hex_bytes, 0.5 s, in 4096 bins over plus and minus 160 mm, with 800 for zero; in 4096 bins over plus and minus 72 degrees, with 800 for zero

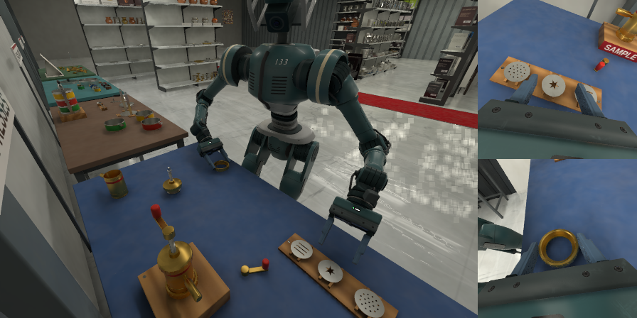R -86 520 809, 54 54 -65, -77 -1 -64, 72. L 244 471 336, -54 57 -62, -76 0 65, 72. Base. Camera 545, 0 52 85, 100 1 0

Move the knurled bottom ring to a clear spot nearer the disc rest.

A1CAB8A2973B8068846AA71A7EFA0C800800800587800800800
